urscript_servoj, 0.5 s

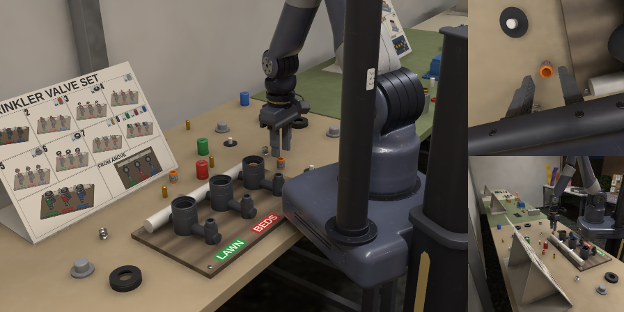R joints -9 36 116 0 28 -18, 377 49 56, 0 0 -100, -44 90 0, 36. Torso joints 541. Base. Camera -694 640 646, 82 -36 -44, -42 -91 -5
servoj([-0.1506, 0.6216, 2.0285, 0.0024, 0.4899, -0.3109])
rq_move(171)
set_torso([0.541])
set_base([0.000, 0.000, 0.0000])

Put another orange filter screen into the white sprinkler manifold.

servoj([-0.1530, 0.6815, 2.0288, 0.0016, 0.4293, -0.3079])
set_base([0.000, 0.000, 0.0001])
